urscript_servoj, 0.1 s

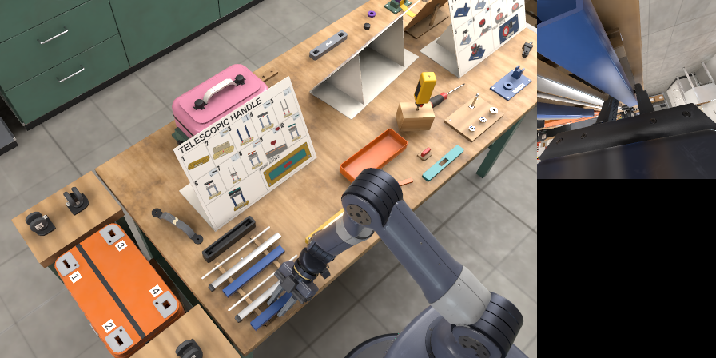R joints -11 64 97 81 45 28, 449 234 843, -1 71 -71, -100 -1 0, 32. Torso joints 587. Base. Camera 109 549 2189, 42 -35 -84, -65 -76 0
servoj([-0.1924, 1.1190, 1.6867, 1.4127, 0.7822, 0.4828])
rq_move(181)
set_torso([0.587])
set_base([0.000, 0.000, 0.0000])

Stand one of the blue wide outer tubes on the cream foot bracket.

servoj([-0.1922, 1.1184, 1.6861, 1.4097, 0.7822, 0.4864])
rq_move(255)
set_base([0.000, 0.000, -0.0002])
